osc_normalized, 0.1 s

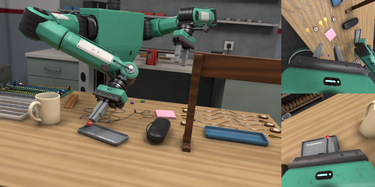R 625 -493 900, 18 -78 -60, -97 -22 0, 4. L 618 -64 1062, 22 -36 -91, -2 -93 37, 40. Camera 1271 -920 1210, -69 67 -27, 68 73 7

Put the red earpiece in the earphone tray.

[-0.004, 0.003, -0.012, 0.001, 0.001, 0.016, 1.00, 0.000, 0.000, 0.000, 0.000, 0.000, 0.000, 0.27]
